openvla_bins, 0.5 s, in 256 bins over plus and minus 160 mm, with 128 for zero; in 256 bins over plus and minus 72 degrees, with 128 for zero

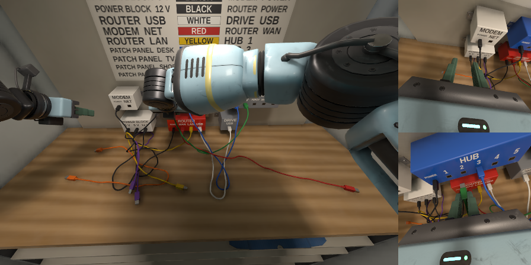R -89 -77 525, -1 9 100, 100 1 1, 14. L -381 -66 471, 8 -1 100, 100 5 -8, 34. Base. Head 0 40. Camera 476, 0 -76 -65

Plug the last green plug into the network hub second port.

128 127 139 128 128 128 0 128 128 128 128 128 128 80 128 128 128 128 128
